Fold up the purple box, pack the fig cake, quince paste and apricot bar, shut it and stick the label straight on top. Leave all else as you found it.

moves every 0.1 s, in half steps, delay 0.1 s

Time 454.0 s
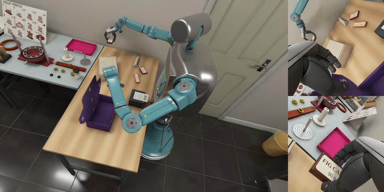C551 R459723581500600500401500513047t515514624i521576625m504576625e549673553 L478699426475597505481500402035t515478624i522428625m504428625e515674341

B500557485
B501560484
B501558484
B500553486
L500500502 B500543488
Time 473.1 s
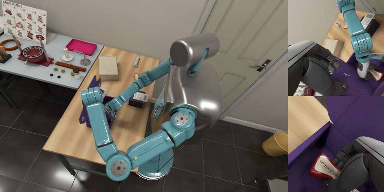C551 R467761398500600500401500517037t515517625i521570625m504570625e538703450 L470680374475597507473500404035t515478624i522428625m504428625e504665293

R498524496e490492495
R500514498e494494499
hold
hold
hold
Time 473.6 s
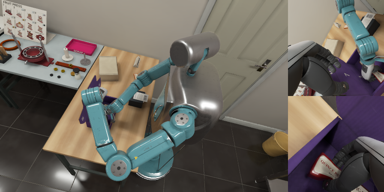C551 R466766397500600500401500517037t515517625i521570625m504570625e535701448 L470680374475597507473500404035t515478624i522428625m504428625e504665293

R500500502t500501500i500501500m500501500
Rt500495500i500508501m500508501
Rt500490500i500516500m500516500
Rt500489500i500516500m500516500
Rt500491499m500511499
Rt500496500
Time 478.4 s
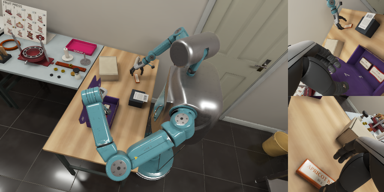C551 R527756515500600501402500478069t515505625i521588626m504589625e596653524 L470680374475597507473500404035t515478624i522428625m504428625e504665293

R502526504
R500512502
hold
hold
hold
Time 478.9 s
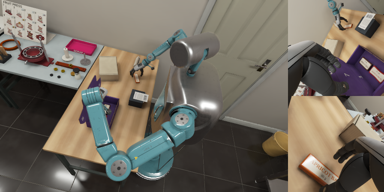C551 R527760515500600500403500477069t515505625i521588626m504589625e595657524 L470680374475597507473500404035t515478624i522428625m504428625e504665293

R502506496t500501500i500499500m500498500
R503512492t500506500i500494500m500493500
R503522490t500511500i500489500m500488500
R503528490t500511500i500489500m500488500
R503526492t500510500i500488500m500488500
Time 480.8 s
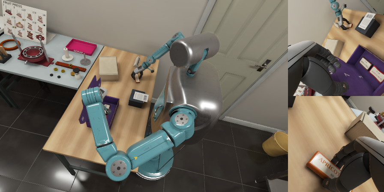C551 R528766513500600500403500477034t515520625i522569626m504569625e595662523 L470680374475597507473500404035t515478624i522428625m504428625e504665293

R498482498e492478503
R498480498e489476505
R496480500e494480503
R498484498e498482504
R500482500e498482504
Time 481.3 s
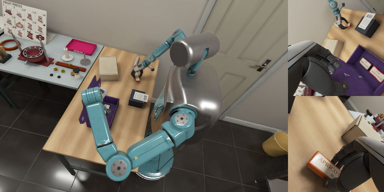C551 R527761513500600500403500478034t515520625i522569626m504569625e593657524 L470680374475597507473500404035t515478624i522428625m504428625e504665293

R500480498
R500482498
R499482494500502498500
R492478485e510492499 Le502502502
R486474478502504498500e514498499
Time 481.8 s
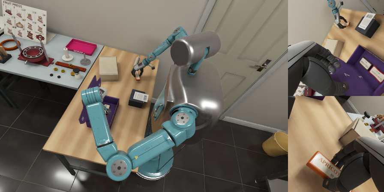C551 R527756512500600499402499478034t515520625i522569626m504569625e594653524 L470680374475597507473500404035t515478624i522428625m504428625e504664293

R485468474504506498500
R476450477
R473450467506510503500
R463450448502510502500
R455450429500510500500
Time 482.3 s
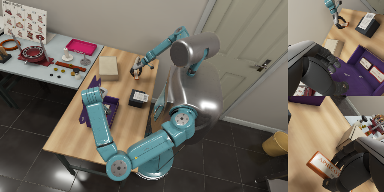C551 R523749505500600500402501482034t515520625i522569626m504569625e596651524 L470680374475597507473500404035t515478624i522428625m504428625e504665293

R450450416500510500500
R449456412500510500500
R447470410498510502500
R445486408498510500500
R446496406500510500500
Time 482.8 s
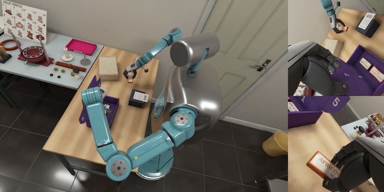C551 R509738482500600500400500491034t515520625i522569626m504569625e587655525 L470680374475597507473500404035t515478624i522428625m504428625e504665293

R446498404500510500500
R446498404500510500500
R444500404500512500500
R444500404500512500500e397544443
R444500404500510502500e400538433
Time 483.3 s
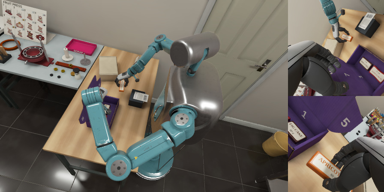C551 R495738457500600500400500501034t515520625i522569626m504569625e562669517 L470680374475597507473500404035t515478624i522428625m504428625e504665293

R444500404500510502500e407534426
R444502404500510500500
R444504406500510500500
R444506406500510500500
R446508406500510500500e436520403
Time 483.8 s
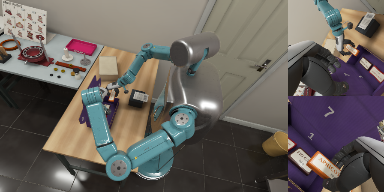C551 R480739432500600500401500511034t515520625i522569626m504569625e538678497 L470680374475597507473500404035t515478624i522428625m504428625e504665293

R451508410500508502500e446514406
R461506432500506502500e464508424
R475502455500506502500
R488500479
hold
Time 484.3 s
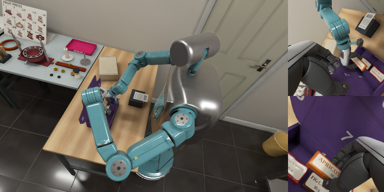C551 R469740414500600500402500518034t515520625i522569626m504569625e526681476 L470680374475597507473500404035t515478624i522428625m504428625e504665293

R498500500
R500500500
hold
R500508500
R500520502
R501536506
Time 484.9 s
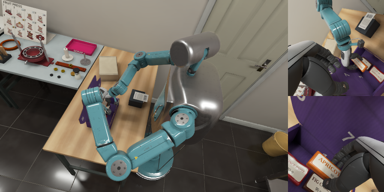C551 R469742414500600500402500518034t515520625i522569626m504569625e526682475 L470680374475597507473500404035t515478624i522428625m504428625e504665293

R501552512
R502562520
R505564529
R505556527e513516509
R504546519
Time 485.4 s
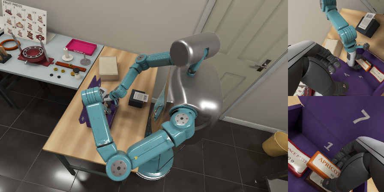C551 R470756419500600500402500517034t515520625i522569626m504569625e530688475 L470680374475597507473500404035t515478624i522428625m504428625e504665293

R501532510
R500520502
R500510500
hold
hold
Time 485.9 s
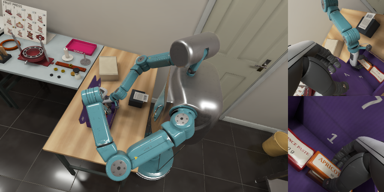C551 R470762420500600500402500517034t515519625i521569626m504569625e531690475 L470680374475597507473500404035t515478624i522428625m504428625e504665293

Rt500506499i499495499m500497499
Rt500502500i500499500m500499500
Rt500499500i500501500m500501500
Rt500499500i500502500m500502500
Rt500498500i500502500m500502500
Rt500498500i500503500m500503500
Rt500494500i500508500m500507500
Rt500491500i500512500m500511500
Rt500494500
Rt500498500
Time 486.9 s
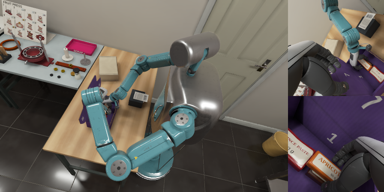C551 R470762420500600500402500517054t515511625i521580626m504580626e532690475 L470680374475597507473500404035t515478624i522428625m504428625e504665293

hold
Ri500500499
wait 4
R500496500
R500484500
R500468500
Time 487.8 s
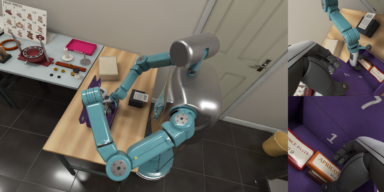C551 R470762420500600500402500517057t515511625i521583625m504583626e531690475 L470680374475597507473500404035t515478624i522428625m504428625e504665293

R500442500
R500424500e486464521
R500428500
R500448500
R500474500500498498500
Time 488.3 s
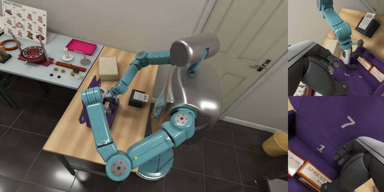C551 R470746420499600500402499518057t515511625i521583625m504583626e529684479 L470680374475597507473500404035t515478624i522428625m504428625e504665293

R500492500
hold
hold
R502500500i500499501m500499500 L498500500t500501500m500499500
R512496505496504502500t500505500i500493501m500495500 L494502497502496496500
R527490509487506505500t500511500i500489500 L490506495507490493500
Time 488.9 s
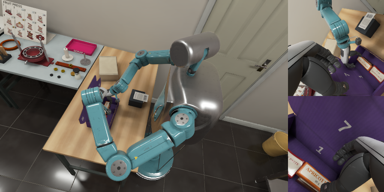C551 R470744420500600500401500517056t515511625i521582626m504582626e529682480 L470680374476597507473500404035t515478624i522428625m504428625e504665293

R548486517479508510500i500495500m500495500 L483510492511482489500
R564480523472510513500t500504500i500496500m500495500 L475512489516476486500
R565476529468512513500m500498500 L471516487518472482500
R557474534467512513500t500504499i500495499m500498499e571500574 L469516487518472482500
R533474550467512513500t500502500i500499500m500497500e575488574 L469516485518472482500
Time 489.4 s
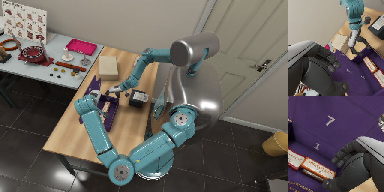C551 R484739425489597478404495526039t515520625i521573626m504575626e541685494 L465684371486598516493515401036t515479624i522428625m504427625e507668290

R511474564467514513500t500501500e577478570 L471516485518472482500
R496474574467514513500i500501500e578472564 L471518485518472482500
R490476575466512515500e575470556 L471518487518472482500
R484476577466512515500 L471518487518472482500
R478476574467512513500 L471516485518472482500
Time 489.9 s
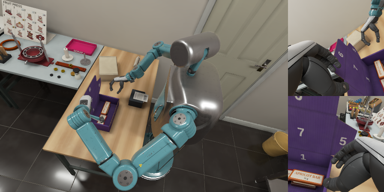C551 R485732441474584452408493539036t515522625i521572625m504572626e561680511 L457688368497595530522530407036t515479624i522428625m504427625e511673287

R465480563467512513500 L471518485518472484500
R450486553466514515500 L471518485518472484500
R439490546464514514500 L471518487518472482500
R435490541466514515500 L473518487518472482500
R438492538468512513500 L473518485518470482500
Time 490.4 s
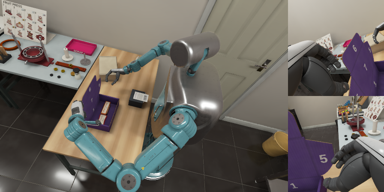C551 R472726456458561433414497551036t515521625i521572625m504572626e570678516 L450692365503589545550538422036t515479624i522428625m504427625e515677285

R444494532473510511500 L475518485518470482500
R461496522481508508500 L479522488518472482500
R481498512491506505500 L487528493518472482500
R494498503 L494532495520472482500e524512486
L498534498520472482500
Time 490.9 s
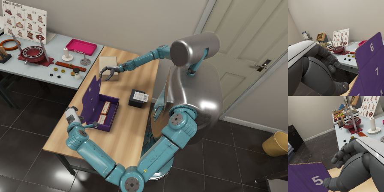C551 R462724462449546427418500557036t515521625i521572625m504572626e569685512 L445698363503580560574538445036t515479624i522428625m504427626e520681283

R500500500500500500500 L500536498518472482500
L502536498518472482500
L502536498518472482500
L502536498518472482500
L500536498518472484500
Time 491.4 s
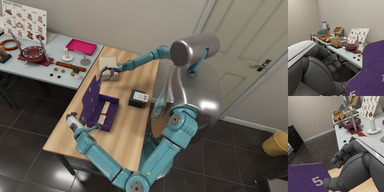C551 R462724462449546427418500557036t515521625i521572625m504572626e569685512 L445707363499568573591531473036t515479624i522428625m504427626e526685280

L502536498518472482500
L502536498518472482500
L502536498518472482500
L502536500518472482500
L502536500518472482500
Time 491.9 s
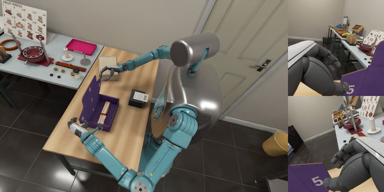C551 R462724462449546427418500557036t515521625i521572625m504572626e569685512 L445716363489556582598518501036t515479624i522428625m504427626e532690280

L502536500518472482500
L500534498518472482500
L500526498514478485500
L502518498509486491500
L502510500505492494500
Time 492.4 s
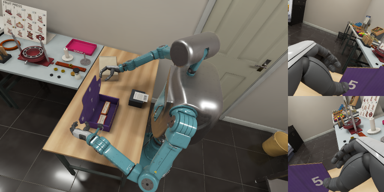C551 R462724462449546427418500557036t515521625i521572625m504572626e569685512 L445723363478546586597502524036t515479624i522428625m504427625e542705290

hold
hold
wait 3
L500498500
hold
hold
